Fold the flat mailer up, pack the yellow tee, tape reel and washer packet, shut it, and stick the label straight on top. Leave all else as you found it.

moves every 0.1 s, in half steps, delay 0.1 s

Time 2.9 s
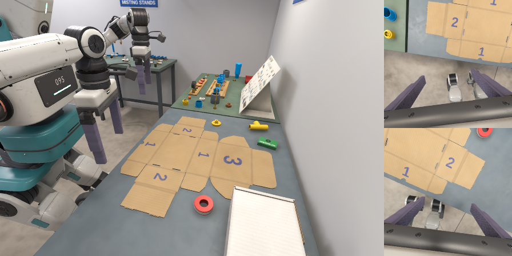C531 R444580355500600500502500400128e405524292 L450569447500600500501500400128e411513510

hold
B505500494
B517500479
B531499462
R503504497 L505502498 B538498454
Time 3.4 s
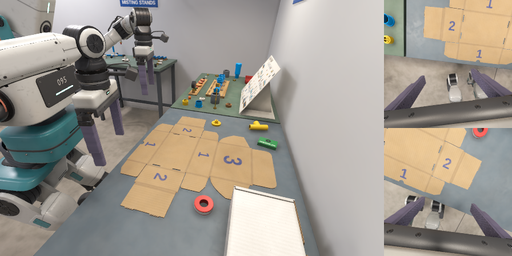C531 R447580350500600500496500400128e404524289 L459569440500600500495500400128e424513506

B535499458
B523500472
hold
R499496504
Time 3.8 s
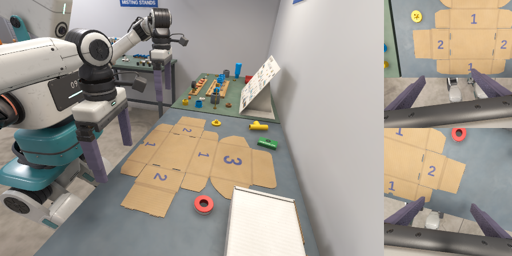C531 R452581340500600500487500401128e404525284 L473569430500600500486500401128e443513498

hold
R500500500
hold
hold
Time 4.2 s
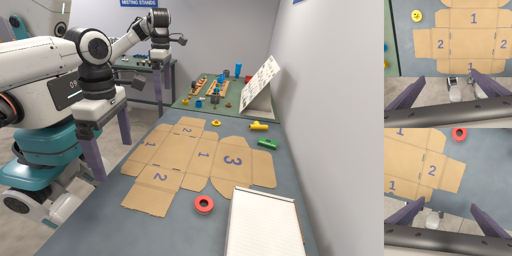C531 R452580341500600500487500401128e404524284 L472569430500600500487500401128e442513498

hold
hold
R539506499500504500473 L545516504500504500473
R577512498498506499460 L588532508502506501460
R596518500497508501460 L607542511502508501460
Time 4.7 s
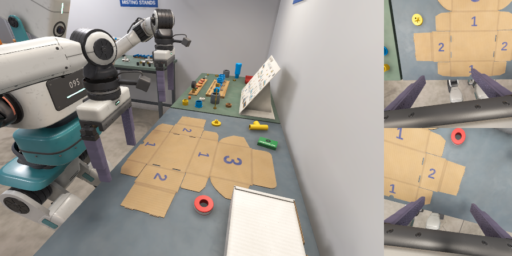C531 R460582341500600499485499401128e409525287 L481572431500600500484500401128e445516496

R592516499497508501460e553496542 L605538510503508499460e531524460
R590514498498508499460 L605536510503508497460e530522453
R592516499499508497460 L605538508503508497460e532528448
R590526498499508497460 L601548509501508498460e532536446
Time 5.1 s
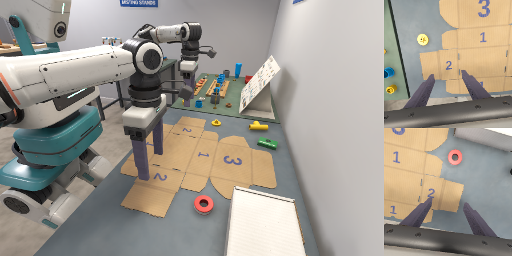C531 R480585341499600498478498402088e421525297 L504580433499600502478502402055e453522485

R584534498496508499460 L595556508501506496460
R579542499496506499500 L590562509503506497465
R575544499499506497460 L585562507503506497500
R547532500499504497460 L554540502501504496500
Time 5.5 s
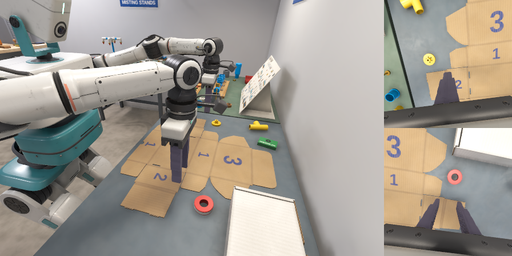C531 R497594340498600497473497404047e432530308 L524593435500600503474503404000e459533470

R517512500499502497460 L519514500
R502498501499500497475
hold
L503500499
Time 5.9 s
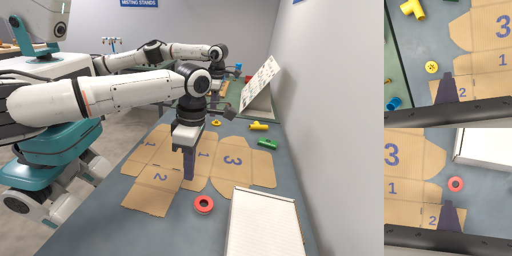C531 R499595340499600496473496404000e433531309 L526595435501600504473504404000e460534468

hold
hold
hold
R499532502 L500534500
R499566502 L500566500
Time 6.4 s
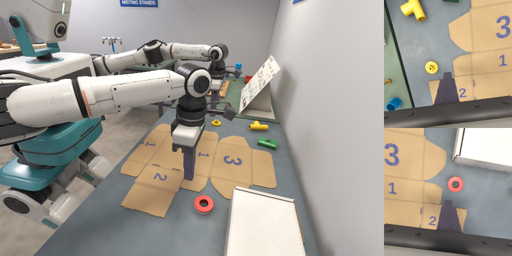C531 R499597340499600496473496404000e433532309 L526597435501600504473504404000e460535469

R502580501 L500580500499500502500
R502572501 L500574500
R499552502 L500552500
R500530500 L500530500
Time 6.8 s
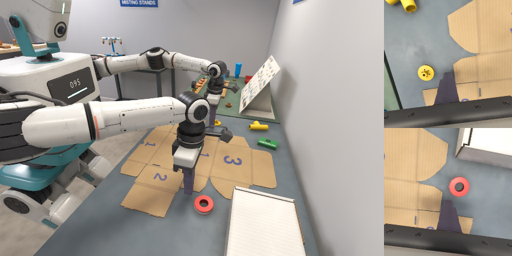C531 R499613341499600496473496404000e434539308 L526613435500600503473503404000e461542471

R500516500 L500516500
R500512500 L500512500
R500510500502500501500
hold
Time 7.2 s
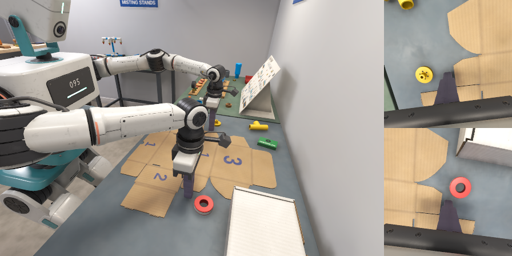C531 R499614341499600497473497404000e434540307 L526614435501600503473503404000e461543471

hold
R501506503 L499506497
R501504504 L498504495
R502504511 L498502489
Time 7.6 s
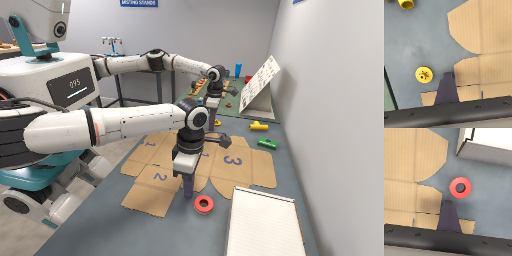C531 R499614341499600497472497404000e434540307 L526614435501600503473503404000e461543471

R505502517 L495502483
R505496517 L497496486
R503488510e503486510 L498486493
R501476504e500482506 L499476496
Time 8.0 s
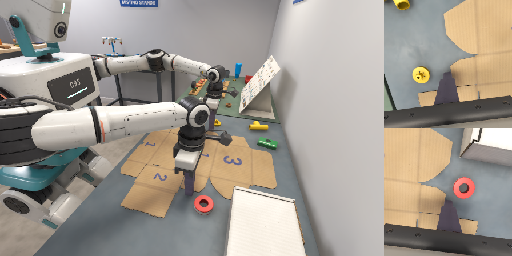C531 R500613343499600497472496404000e435539309 L525613433501600504473504404000e461543470

R502470507 L498472493
R503470510 L497470490
R503470514 L495470485
R505472517 L494472481
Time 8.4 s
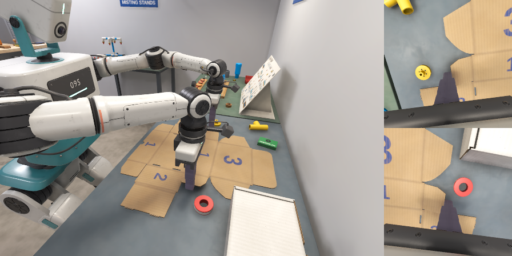C531 R500607344499600497472496404000e435536311 L525607431501600504473504404000e461540469

R503476516 L495476483
R498494499504498499500 L501494503495502502500
R495514479507500498500 L507514522493502502500
R493540472505500498500 L507542528496500501500
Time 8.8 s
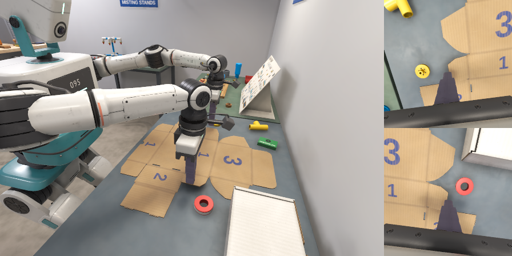C531 R500606344499600499473499404000e434536309 L525605432500600501472501404000e461540470

R495556479 L506556519497500501500
R498540489 L504540512
R499514497 L501514504
hold
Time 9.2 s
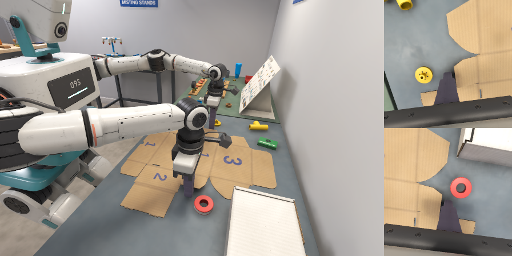C531 R499613341500600500473500404000e433539306 L526613435499600500472500404000e461543472

hold
R502500507502500501500 L499500491
R505496515504500499500 L497496484496500501500
R505484517511500498500 L495484483489500502500
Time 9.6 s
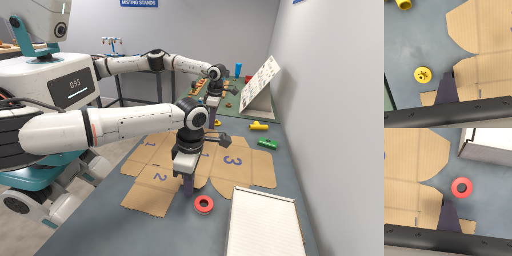C531 R500613342500600502473501404000e434539306 L526613433499600499472499404000e461543472

R505472517519500494500 L495472485482500504500
R507464522524500492500 L493466478476500506500
R508464531526500492500 L491464467473500510500
R510468542531500492500 L488468455469500510500
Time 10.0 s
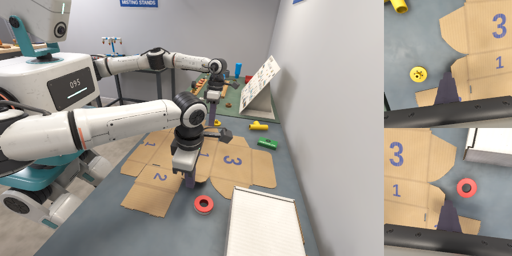C531 R501606347505598518473518405000e430540302 L524606429495598482473482405000e461543474

R513474553531500492500 L485474446469500508500
R516482557521500495500 L485482446479500505500e500498500
R516490557 L484490445490500503500
R516500557e520494533 L484502443
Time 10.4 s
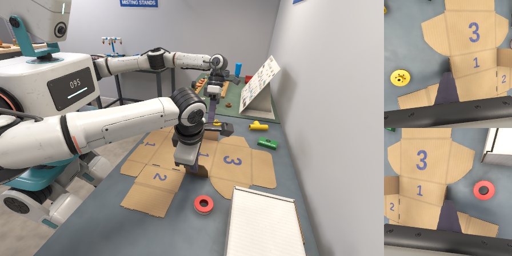C531 R504601359509594533474534409000e431541302 L521601417491594467474466410000e461543474

R515514554e523498536 L485516446
R515530548e519512530 L487530453
R512540538e518518526 L488540462
R506540524e510516514 L494540475
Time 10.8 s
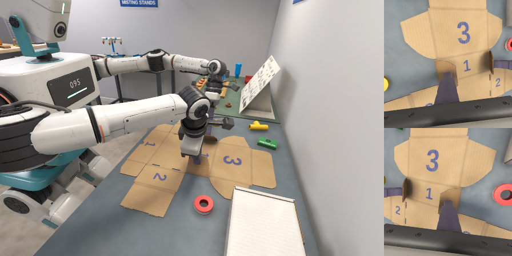C531 R507607369509594533474534409000e436543310 L518607407490594467474466410000e462545470

R504534512 L497534486
R502524505 L499524496
R502516501 L500516500
R501510498
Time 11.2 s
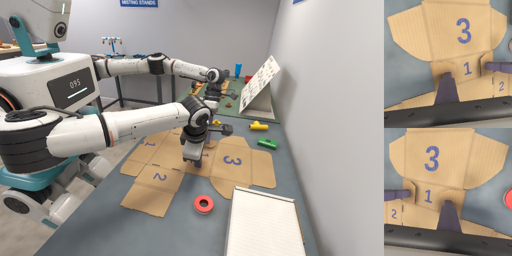C531 R508612371509594533475534410000e437545311 L517612404491594467474466410000e462547469

R499504496 L501504504
R497482490 L503482510
R495452479 L507452522502500501500
R490422458491500501500 L512422543510500497500
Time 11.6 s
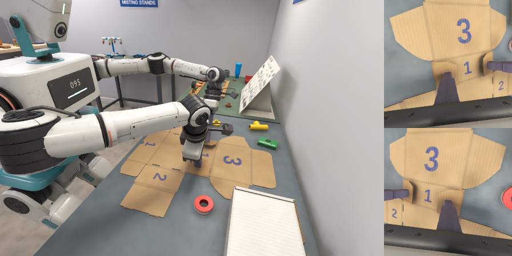C531 R507607369509594533474534410000e436543309 L518607407490594467474466410000e462545470

R478412443483500505500 L511412559517500495500
R453442453478500507500 L484440562521500495500
R428480474478500507500 L453480560521500495500
R412498483481500506500e467466467 L433498561521500495500e475462589
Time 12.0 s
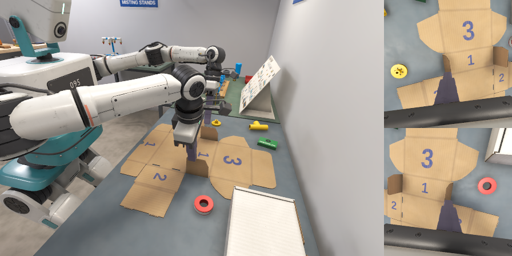C531 R497595359506598519473520406000e431534305 L515595420495598481473480406000e459536478

R402498484481500506500 L425500567521500495500
R397506484481500506500 L419506565518500496500
R398520489485500505500 L416520561513500498500
R398528493489500507500 L417528559511500500500
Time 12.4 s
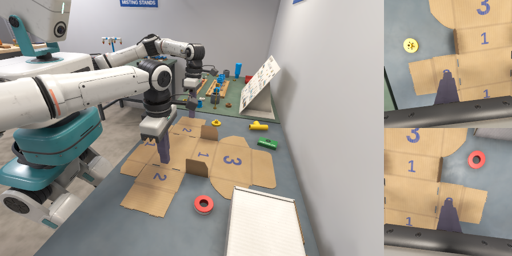C531 R476596356503600506473506404000e423529297 L498597434499600494473494404000e452530497

R398530495490500505500e470494472 L415530559511502500500e460498569
R396530494490500505500e471494475 L415530559511502500500e460500564
R396530494492500506500e474498478 L415530559511500500500e459506560
R421524495494500504500 L435524545e467504544
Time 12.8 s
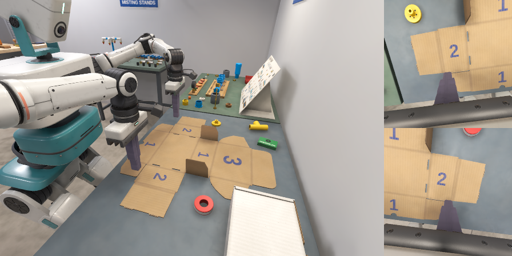C531 R453603355500600498473498404000e416528291 L479603447501600502473502404000e443531512

R463512497 L470510519504500501500e488504517
L494502504e499502502
hold
hold
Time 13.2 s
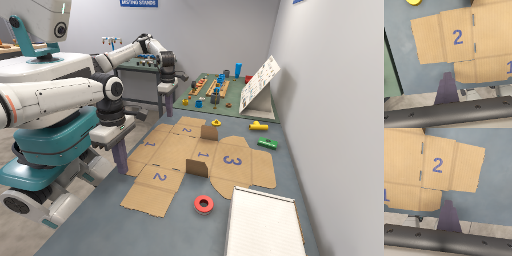C531 R448605355499600497473497404000e415528290 L475605450501600503473503404000e441531514

hold
R501536504 L498536495
R499566508 L496566492
R498552506 L499554496
